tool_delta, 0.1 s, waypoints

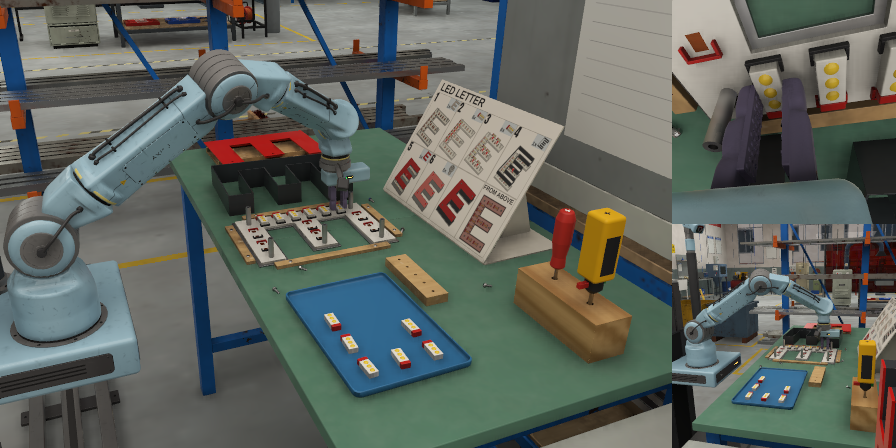R 3 598 1385, 1 100 1, -92 1 -38, 14. Base. Camera 622, 0 42 91, 100 -1 0

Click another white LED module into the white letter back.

R500500504499500500486 B500500500
